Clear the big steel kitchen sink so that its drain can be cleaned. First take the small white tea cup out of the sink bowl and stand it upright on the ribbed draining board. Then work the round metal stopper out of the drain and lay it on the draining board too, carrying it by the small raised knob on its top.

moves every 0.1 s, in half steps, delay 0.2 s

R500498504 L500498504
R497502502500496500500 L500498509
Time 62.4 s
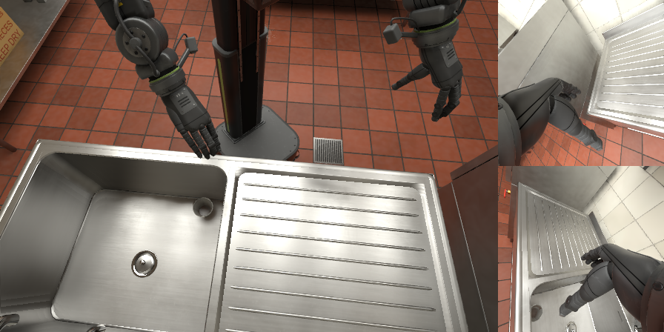C564 R474621327500600500563500423080t513490603i518589604m503590605r489590602l476588586e436519385 L584609339500600500437500577081t513510603i518411604m503410605r489410602l476412586e605551423

R492508498502488499500 L502498515
R484514493503480498500 L504498523
R478520489506470499500e534502454 L503498530
R473524488506464499500e526512449 L504500537
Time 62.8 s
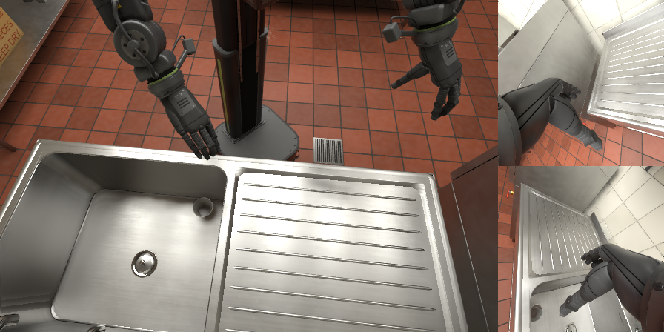C564 R473622326500600501566500425080t513490603i518589604m503590605r489590602l476588586e436519384 L584609340500600500437500577081t513510603i518411604m503410605r489410602l476412586e605550424

R470526487508458498500e514524447 L504500544
R468528488510454497500e508530445 L505500550
R469528490510452497500e506534442 L504498557e521480534
R469528490511452499500e509536442 L506498561e514466538
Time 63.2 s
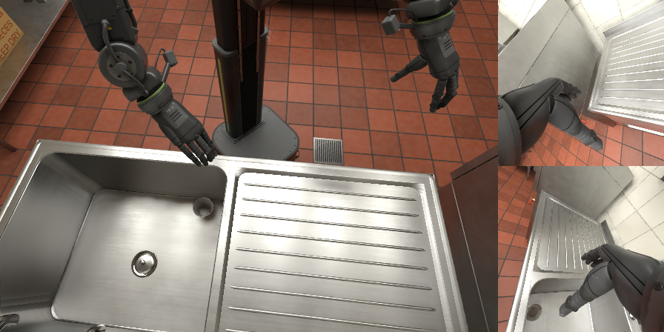C564 R469626324501600505580502440080t513490603i518589604m503590605r489590602l476588586e441520377 L584609345500600500437500577081t513510603i518411604m503410605r489410602l476412586e608549427

R471526489510454497500e507540443 L508498564e514464541
R474526490510454497500 L508498567e516470541
R474524490510454497500 L507498565
R476522490508452498500 L506498561
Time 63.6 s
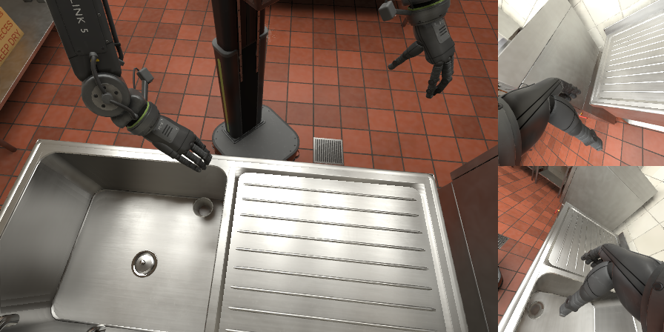C564 R464630321501599511593503464080t513490603i518589604m503590605r489590602l476588586e442526368 L585609355500600500437500577081t513510603i518411604m503410605r489410602l476412586e611545433

R476522490508452498500 L506500556
R476522490508452498500 L506500552
R476522490509454500500 L506500547
R479520491509456500500 L506498543
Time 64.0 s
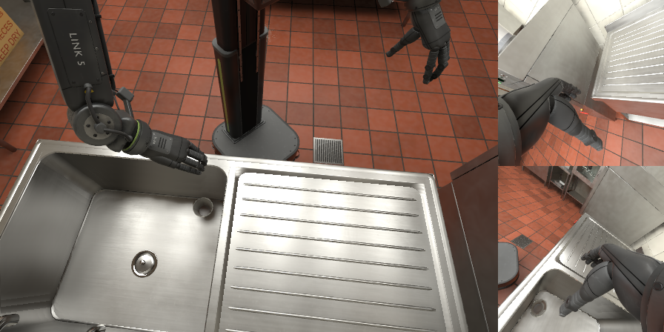C564 R460634320499599516599503490080t513490603i518589604m503590605r489590602l476588586e442533360 L586609364500600500437500577081t513510603i518411604m503410605r489410602l476412586e615542440

R480518493508458498500 L505498538
R483514494508462498500 L502498533
R485512494508466498500 L502500529
R489510497506472499500 L502500524
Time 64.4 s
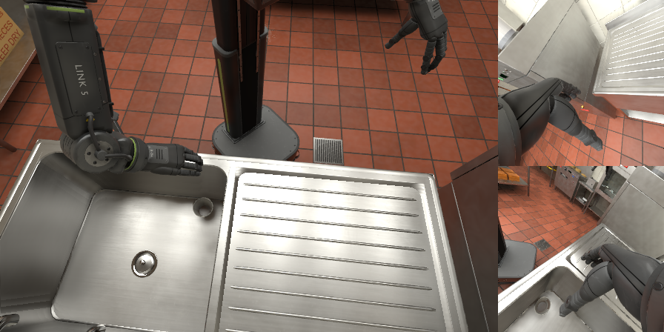C564 R457638318495598520599502515080t513490603i518589604m503590605r489590602l476588586e443541354 L587609370500600500437500577081t513510603i518411604m503410605r489410602l476412586e617541445

R490508499503478498500 L502500520
R494504501502484499500 L502498515
hold
L501498506
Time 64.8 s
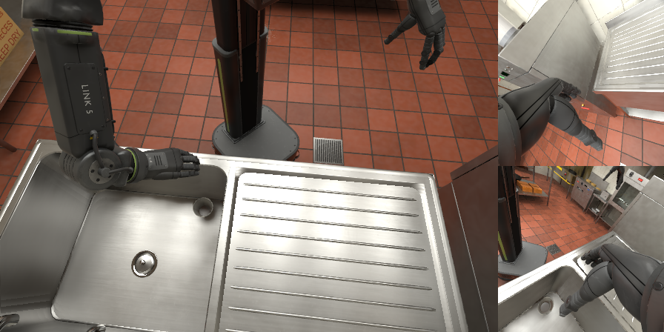C564 R455640317493597523595500531080t513490603i518589604m503590605r489590602l476588586e443547350 L587609373500600500437500577081t513510603i518411604m503410605r489410602l476412586e619541448

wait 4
R500498504 L500498504
R501496506 L501498506
hold
hold
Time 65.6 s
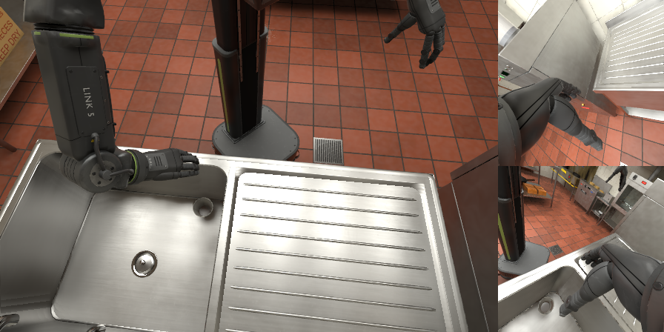C564 R454640317492597523594500533080t513490603i518589604m503590605r489590602l476588586e443548350 L587609374500600500437500577081t513510603i518411604m503410605r489410602l476412586e619541448

L500498504
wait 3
R500502504e505506497 L500504504e495500498
R500510504e505514497 L500512504e495508498
R500522504e503526498 L500522504e497520499
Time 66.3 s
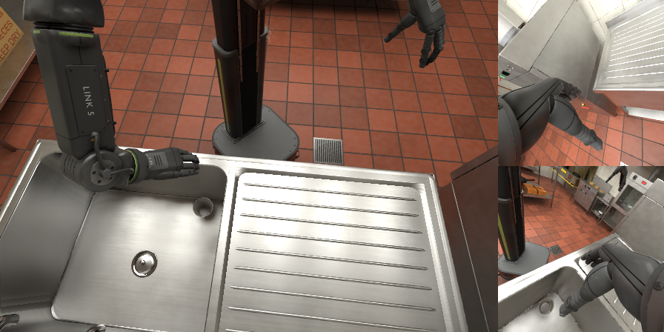C564 R454639317492597523594500533080t513490603i518589604m503590605r489590602l476588586e443547350 L587609374500600500437500577081t513510603i518411604m503410605r489410602l476412586e619541449

R499532503e502536499 L499532503e499534498
R501542502e501546497 L499542503e499544498
R501550502e501554497 L501552502e501552497
R501560502e500562496 L502562503e502558495
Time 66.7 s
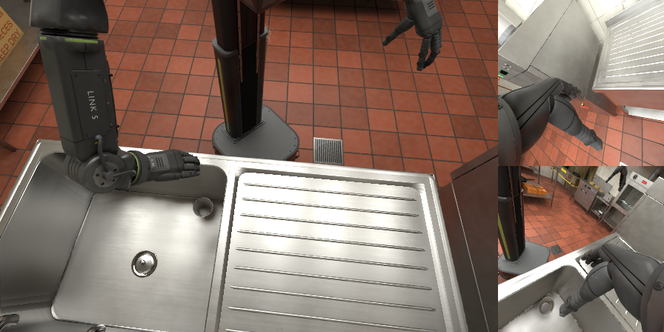C564 R454643317492597523594500533080t513490603i518589604m503590605r489590602l476588586e444550350 L587612375500600500437500577081t513510603i518411604m503410605r489410602l476412586e619543449

R499560503e498562497 L502562503e502560495
R500560504e498562497 L500560504e500558496
R500556504e499558498 L499556503e501556497
R500554504e501558497 L500554504e499556498
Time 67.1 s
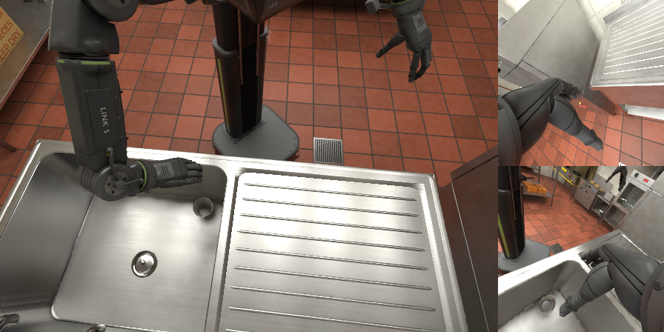C564 R454652317492597523594500533080t513490603i518589604m503590605r489590602l476588586e444559349 L587621374500600500437500577081t513510603i518411604m503410605r489410602l476412586e619552448

R500552504e502558499 L500554504e499556498
R501554502e502558499 L500556504e499558498
R501552502e502558499 L499554503e499556498
R501554502e501558497 L499556503e499558498
